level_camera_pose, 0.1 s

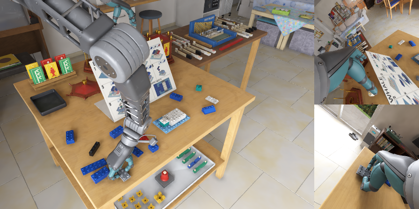R -130 743 508, 0 100 0, -73 0 -68, 16, tips 17 25 107, 18 67 108, 7 44 69, -10 40 60. L -149 370 1032, 0 100 0, -76 0 -65, 96, tips 15 12 123, 21 -106 124, 4 -106 125, -13 -107 122. Base. Camera 747, 0 62 78, 100 0 0
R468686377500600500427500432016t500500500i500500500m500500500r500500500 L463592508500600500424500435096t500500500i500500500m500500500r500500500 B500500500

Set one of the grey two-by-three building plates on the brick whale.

R467679379500600500427500432001t500502498i501496498m500500497r500501498
